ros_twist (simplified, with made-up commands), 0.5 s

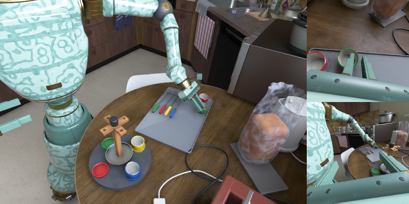R 376 -107 262, -22 97 -7, 97 22 11, 110. L 472 562 45, 67 29 -68, 39 -92 0, 20. Base. Camera 938 8 648, -65 41 -64, 52 85 1

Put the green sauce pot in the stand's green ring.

right_twist: {linear: {x: 0.000, y: 0.000, z: 0.000}, angular: {x: 0.00, y: 0.00, z: 0.00}}
right_gripper: {position: 0.110}
left_twist: {linear: {x: 0.000, y: -0.001, z: 0.000}, angular: {x: 0.01, y: -0.02, z: 0.00}}
left_gripper: {position: 0.006}
cmd_vel: {linear: {x: 0.000, y: 0.000}, angular: {z: 0.000}}
